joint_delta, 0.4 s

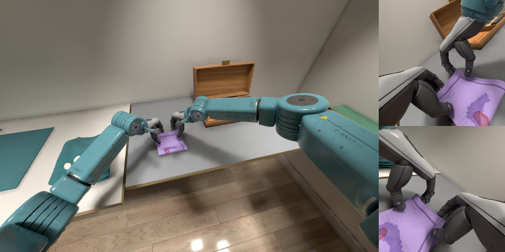R joints 90 24 -101 69 68 -34 47, 657 -80 29, -3 22 -97, 96 27 3, 33, tips 15 22 124, 21 71 125, 4 70 125. L joints 59 6 -45 69 31 -62 27, 638 1 30, -3 -22 -98, -96 29 -3, 34, tips 15 -22 124, 21 -71 126, 4 -70 126. Torso joints 244. Base. Head -14 43. Camera 174 -20 522, 70 -18 -69, -25 -97 0

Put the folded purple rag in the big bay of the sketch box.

R500499500499489503506503t500499500i500501500m500502500 L501499500496498509498503t500501500i500498500m500498499 B500500500
